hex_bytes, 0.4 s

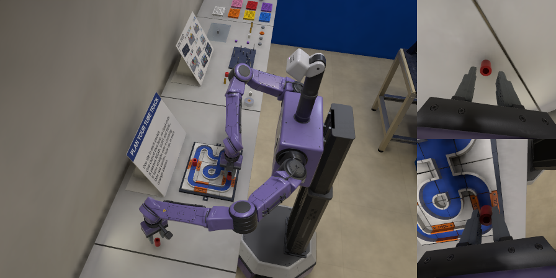R 140 1353 1052, 0 100 0, 98 0 -19, 23. L -171 1361 731, 0 100 1, -83 0 -55, 38. Base. Camera 1425, 2 73 69, 100 -3 0

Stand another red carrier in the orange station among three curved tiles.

7FF7F9801800800800FFF8047F0840800800800974800800800
